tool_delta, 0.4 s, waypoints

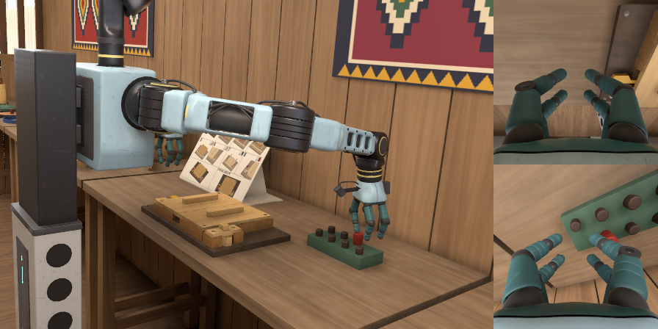R 333 419 1210, 10 99 3, -24 0 97, 37, tips 18 -26 131, 19 26 131, -19 26 131, -19 -26 131. L -240 379 1690, 0 100 0, 59 0 -80, 25, tips 18 20 131, 19 -21 131, -19 -21 131, -19 21 131. Base. Camera 1313, 1 22 98, 100 -6 0

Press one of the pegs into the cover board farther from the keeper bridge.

R502501515500500500477t500507499i500489497m500488497r500511497 L500500500500500500501t500500500i500500500m500500500r500500500 B500500500
